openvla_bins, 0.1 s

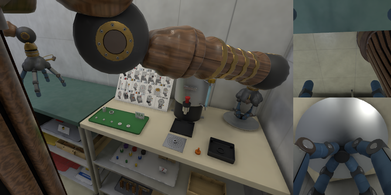R 589 110 898, -2 88 47, -12 -46 88, 22, tips 0 -21 178, 20 0 178, 0 20 179, -21 0 178. L -619 -68 873, -2 88 47, 94 -14 31, 195, tips 0 110 179, 110 0 179, 0 -110 179, -110 0 179. Base. Camera 548, 2 -89 -46

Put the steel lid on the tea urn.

128 119 124 128 128 128 9 128 128 128 128 128 128 128 128 128 128 128 128 128 128 128 128 128 128 255 128 128 128 128 128 128 128 128 128 128 128 128 128 128 128
